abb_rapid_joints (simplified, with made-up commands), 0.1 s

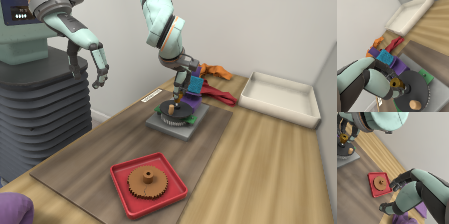R joints 121 74 -106 128 -135 71 -112, 493 -169 971, 0 0 -100, 100 4 0, 40, tips 12 13 105, 18 66 106, 4 66 105. L joints 118 11 -128 51 150 -107 173, 596 67 881, 0 0 -100, -3 -100 0, 21, tips 13 -21 105, 18 -53 105, 3 -55 105. Torso joints 191. Base. Camera 791 -440 1141, -34 78 -52, 88 46 11
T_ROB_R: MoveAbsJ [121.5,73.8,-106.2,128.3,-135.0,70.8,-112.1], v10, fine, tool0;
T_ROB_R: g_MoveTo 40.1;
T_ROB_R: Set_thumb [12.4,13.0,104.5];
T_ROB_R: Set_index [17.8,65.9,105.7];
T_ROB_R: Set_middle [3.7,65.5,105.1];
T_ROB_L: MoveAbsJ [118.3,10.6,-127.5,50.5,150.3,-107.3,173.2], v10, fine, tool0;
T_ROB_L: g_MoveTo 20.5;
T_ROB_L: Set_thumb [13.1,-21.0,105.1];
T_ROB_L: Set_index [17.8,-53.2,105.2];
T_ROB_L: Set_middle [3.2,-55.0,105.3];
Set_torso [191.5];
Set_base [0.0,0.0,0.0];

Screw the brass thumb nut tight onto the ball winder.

T_ROB_R: g_MoveTo 40.4;
T_ROB_R: Set_thumb [12.4,13.1,104.5];
T_ROB_R: Set_middle [3.7,65.6,105.1];
T_ROB_L: MoveAbsJ [117.7,10.3,-127.6,50.1,150.0,-107.1,173.1], v30, fine, tool0;
T_ROB_L: g_MoveTo 6.1;
T_ROB_L: Set_thumb [14.4,-36.0,101.0];
T_ROB_L: Set_index [17.1,-44.8,102.5];
T_ROB_L: Set_middle [3.1,-50.0,103.6];
